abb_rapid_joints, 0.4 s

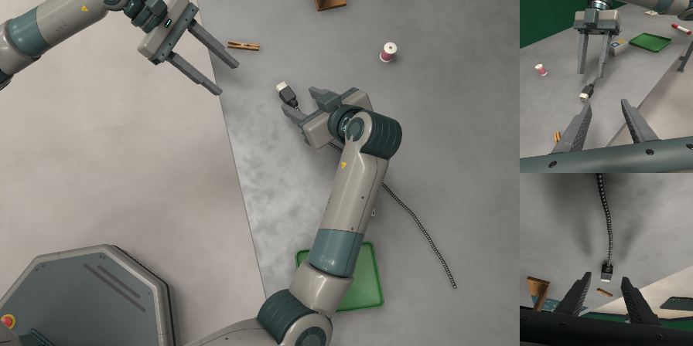R joints 64 34 -40 67 -93 82 132, 794 -237 60, 24 62 -74, -93 36 0, 58. L joints 63 13 -45 75 -95 73 -40, 737 -81 93, 9 -80 -59, -99 -11 0, 57. Torso joints 577. Camera 423 -393 955, 21 15 -97, 57 -82 0
T_ROB_R: MoveAbsJ [64.4,34.4,-40.4,67.2,-92.9,82.5,131.7], vmax, fine, tool0;
T_ROB_R: g_MoveTo 58.4;
T_ROB_L: MoveAbsJ [63.4,13.3,-44.7,74.6,-94.5,73.1,-39.8], vmax, fine, tool0;
T_ROB_L: g_MoveTo 57.5;
Set_torso [577.4];

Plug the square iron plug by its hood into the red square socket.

T_ROB_R: MoveAbsJ [63.5,32.1,-41.3,64.9,-93.9,80.5,130.1], vmax, fine, tool0;
